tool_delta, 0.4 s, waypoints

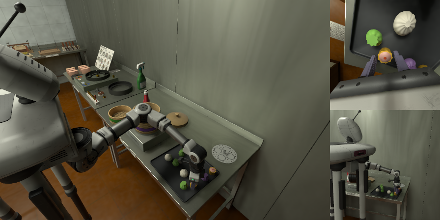R 150 831 536, 0 100 0, 29 0 96, 49. Base. Camera 872, 0 56 83, 100 1 0

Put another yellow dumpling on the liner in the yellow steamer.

R500499511 B500500500
